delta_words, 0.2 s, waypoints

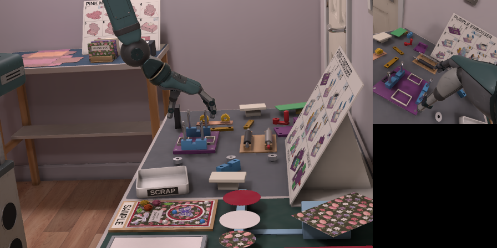R -23 476 1616, 7 96 28, 99 -3 -14, 96, tips 15 -12 123, 24 105 124, 6 104 126. Base. Camera 591, -2 30 95, 100 8 0

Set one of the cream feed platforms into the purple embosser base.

R right 1 up 2 tipaway 0t500507501i500493501m500495499 B500500500
